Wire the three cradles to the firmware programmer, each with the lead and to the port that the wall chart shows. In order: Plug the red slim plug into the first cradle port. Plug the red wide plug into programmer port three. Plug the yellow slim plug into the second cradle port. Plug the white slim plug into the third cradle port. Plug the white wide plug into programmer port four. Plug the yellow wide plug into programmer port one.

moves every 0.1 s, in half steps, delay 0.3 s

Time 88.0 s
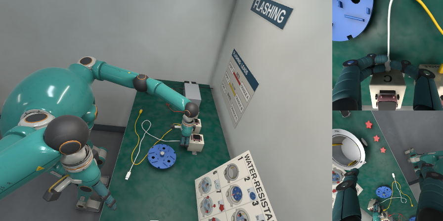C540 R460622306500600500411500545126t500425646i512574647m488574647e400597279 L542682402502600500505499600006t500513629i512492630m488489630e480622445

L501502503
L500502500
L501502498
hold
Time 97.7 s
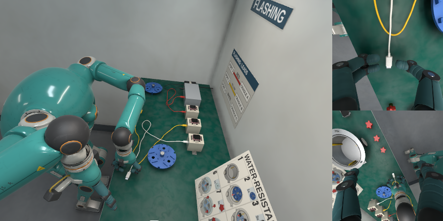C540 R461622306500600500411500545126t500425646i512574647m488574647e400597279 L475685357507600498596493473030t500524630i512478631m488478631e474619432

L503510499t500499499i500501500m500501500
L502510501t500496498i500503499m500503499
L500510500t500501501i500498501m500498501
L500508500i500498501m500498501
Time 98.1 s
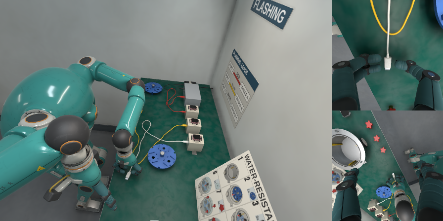C540 R461622306500600500411500545126t500425646i512574647m488574647e400597279 L476687356508600498596492472025t500522629i512481630m488481630e474620431

L500508500t500502502
hold
L500504500
L500504500
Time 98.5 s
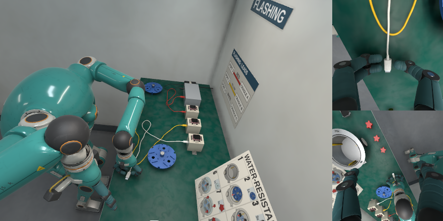C540 R461622306500600500411500545126t500425646i512574647m488574647e400597279 L476689356508600498596492473023t500521628i512481630m488481630e474622431

L500504500
L500504500
L500506500
L500500500
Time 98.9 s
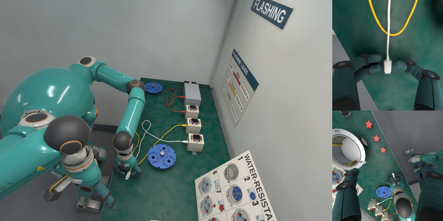C540 R461622306500600500411500545126t500425646i512574647m488574647e400597279 L476691356508600498596492473025t500522630i512480630m488480630e474622431

Li500499501m500499501
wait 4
Lt500494500i500505500m500505500
hold
Li500505500m500505500
Lt500497500i500505500m500505500
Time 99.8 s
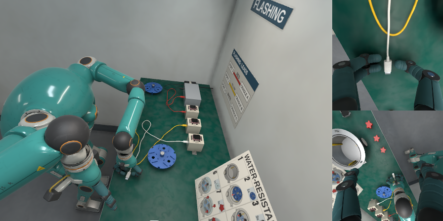C540 R461622306500600500411500545126t500425646i512574647m488574647e400597279 L476690356508600498596492473025t500522630i512480631m488480631e474622431

Lt500498500i500505500m500505500
Lt500497500i500505500m500502500
Lt500502500i500505500m500499500
L502502501i500505500
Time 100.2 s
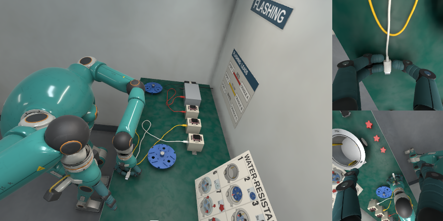C540 R461622306500600500411500545126t500425646i512574647m488574647e400597279 L476691356508600498596492473013t500516630i512486631m488486631e474622431

Lt500499499i500500499m500501500
L500502500t500493496i500502498m500506498
Lt500488493i500505496m500509496
Lt500487492i500508495m500511494
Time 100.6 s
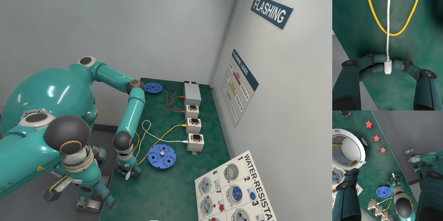C540 R461622306500600500411500545126t500425646i512574647m488574647e400597279 L476691356508600497596492473012t500517630i512491631m488486631e474622431

L501502498i500509495
hold
L500502500
Lm500511495
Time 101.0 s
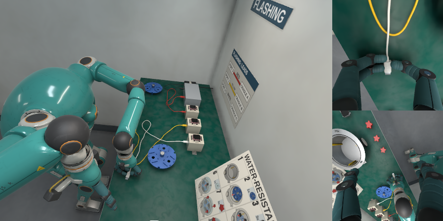C540 R461622306500600500411500545126t500425646i512574647m488574647e400597279 L476691356508600498596492473009t500514628i512491630m488487630e474623431

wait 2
L503486505
L506466513502498501500
L513444530500488500500
L520434549500478500500
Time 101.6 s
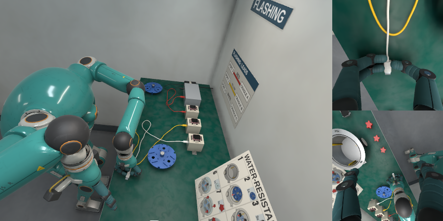C540 R461622306500600500411500545126t500425646i512574647m488574647e400597279 L476691356508600497596492473008t500514629i512491630m488487630e474623431

L530446569500470500500
L536466583500466500500e529474579
L538484595502466501500e526480587
L539494597502466501500e522492587
